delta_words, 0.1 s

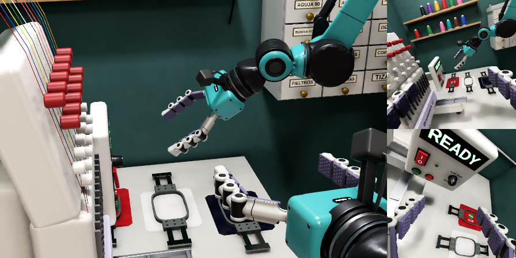R -50 418 951, -78 62 12, -16 -38 91, 90. L 85 267 501, -30 7 95, 95 4 29, 116. Camera 1533, -1 40 92, 100 1 0

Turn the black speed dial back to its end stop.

done
